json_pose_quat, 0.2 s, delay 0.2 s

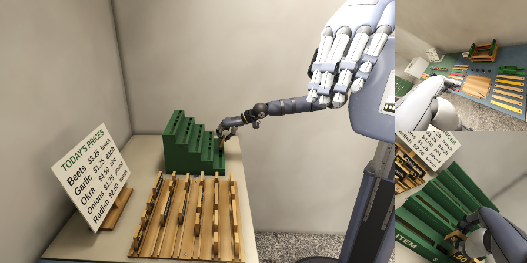R 85 -639 109, 13 -34 -93, 63 -70 34, 7, tips 15 36 125, 24 58 125, 7 58 126, -10 43 55, -22 42 51. L 504 -69 536, 0 0 -100, -100 0 0, 96, tips 15 12 123, 21 -106 124, 4 -106 125, -13 -107 122, -28 -104 102. Base. Camera 900 52 633, -62 -67 -41, -72 69 -3
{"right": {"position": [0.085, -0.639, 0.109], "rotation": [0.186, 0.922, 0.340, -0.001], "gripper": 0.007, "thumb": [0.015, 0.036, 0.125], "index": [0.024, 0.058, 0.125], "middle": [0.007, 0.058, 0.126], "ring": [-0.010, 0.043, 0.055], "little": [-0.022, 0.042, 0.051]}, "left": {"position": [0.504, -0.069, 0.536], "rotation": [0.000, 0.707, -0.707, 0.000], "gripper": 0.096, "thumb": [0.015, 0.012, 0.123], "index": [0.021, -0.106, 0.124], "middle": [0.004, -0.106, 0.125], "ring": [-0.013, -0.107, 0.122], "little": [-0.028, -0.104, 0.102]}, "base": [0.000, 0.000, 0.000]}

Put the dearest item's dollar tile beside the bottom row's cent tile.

{"right": {"position": [0.079, -0.643, 0.102], "rotation": [0.191, 0.922, 0.337, -0.002], "gripper": 0.000, "thumb": [0.017, 0.052, 0.119], "index": [0.023, 0.051, 0.123], "middle": [0.006, 0.050, 0.123], "little": [-0.021, 0.042, 0.051]}, "left": {"position": [0.505, -0.068, 0.536]}}
